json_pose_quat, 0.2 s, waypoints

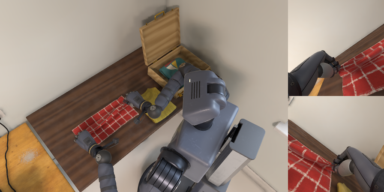R 494 -129 59, 58 -11 -81, 79 -15 59, 0, tips 15 38 124, 22 51 126, 3 46 124, -12 47 121, -28 49 109. L 552 178 60, 57 -13 -81, -79 18 -59, 0, tips 16 -48 123, 24 -56 127, 5 -42 123, -13 -47 122, -28 -49 109. Base. Camera 14 508 1266, 28 -49 -82, -84 -54 4
{"right": {"position": [0.494, -0.129, 0.059], "rotation": [0.239, 0.730, 0.608, 0.199], "gripper": 0.000, "thumb": [0.015, 0.038, 0.124], "index": [0.022, 0.051, 0.126], "middle": [0.003, 0.046, 0.124], "ring": [-0.012, 0.047, 0.121], "little": [-0.028, 0.049, 0.109]}, "left": {"position": [0.552, 0.178, 0.060], "rotation": [0.194, -0.595, 0.742, -0.240], "gripper": 0.000, "thumb": [0.016, -0.048, 0.123], "index": [0.024, -0.056, 0.127], "middle": [0.005, -0.042, 0.123], "ring": [-0.013, -0.047, 0.122], "little": [-0.028, -0.049, 0.109]}, "base": [0.000, 0.000, 0.000]}

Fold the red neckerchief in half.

{"right": {"position": [0.489, -0.128, 0.056], "rotation": [0.242, 0.729, 0.608, 0.201], "thumb": [0.021, 0.078, 0.102], "index": [0.018, 0.026, 0.114], "middle": [0.005, 0.038, 0.120]}, "left": {"position": [0.548, 0.178, 0.056], "rotation": [0.196, -0.594, 0.741, -0.244], "thumb": [0.020, -0.081, 0.102], "index": [0.019, -0.031, 0.115], "middle": [0.006, -0.036, 0.119], "ring": [-0.013, -0.048, 0.122]}}
